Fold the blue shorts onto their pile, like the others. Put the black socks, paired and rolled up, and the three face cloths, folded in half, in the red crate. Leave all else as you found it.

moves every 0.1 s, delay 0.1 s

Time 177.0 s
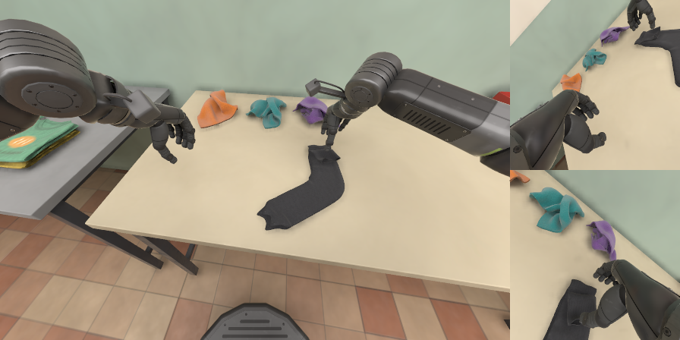C550 R556584355498600492524509597073t515503624i521591625m504590625r487592621l472592608e609544279 L458566323499600500460500408037t515479624i521428625m504427625r487427621l472425609e379538267 E500534

R500506500
R501506499
R501505499
hold
hold
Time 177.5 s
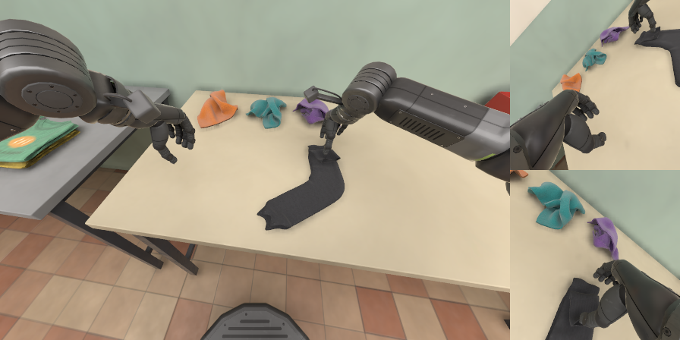C550 R556588355498600492524509597073t515503624i521591625m504590625r487592621l472592608e609545279 L458566323499600500460500408037t515479624i521428625m504427625r487427621l472425609e379538267 E500534

hold
hold
hold
R499498499
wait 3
R500503499
R500509498
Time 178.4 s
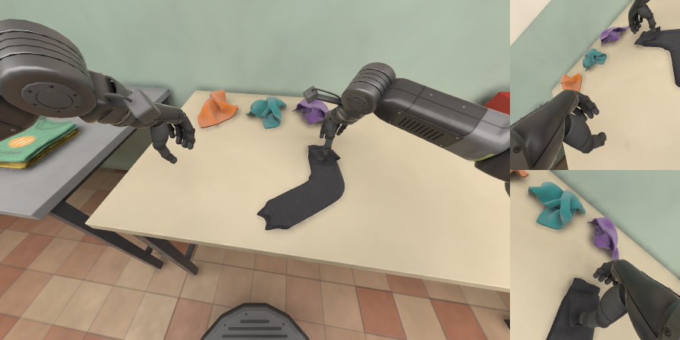C550 R556587355498600492524509597073t515503624i521591625m504590625r487592621l472592608e609546279 L458566323499600500460500408037t515479624i521428625m504427625r487427621l472425609e379538267 E500534

R501514498
R501515498
R500513499
R500508499
R500504499
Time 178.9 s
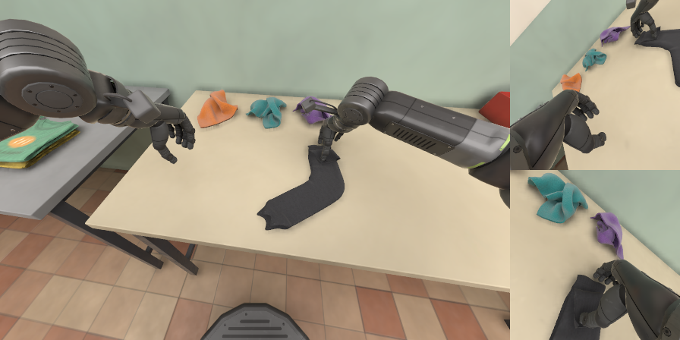C550 R556594354498600492524509597073t515503624i521591625m504590625r487592621l472592608e609549279 L457566323499600500460500408037t515479624i521428625m504427625r487427621l472425609e379538267 E500534

R500502498
R500502498
hold
R500503499
R500503499499500500500
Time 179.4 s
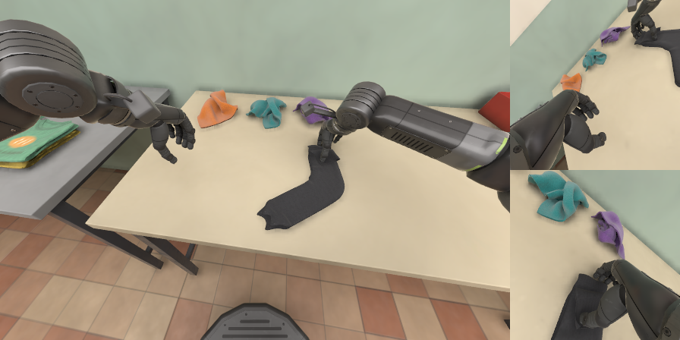C549 R556595355498600492524508597073t515503624i521591625m504590625r487592621l472592608e610549279 L458566323499600500460500408037t515479624i521428625m504427625r487427621l472425609e379538267 E500534

Rm500500501
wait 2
Rt500506500i500495500m500495500r500494500l500492501
hold
R500502498t500506500i500495500l500493501
Rt500506500i500494500m500495500r500495500l500495500
Rt500505500m500495500r500495500l500495500
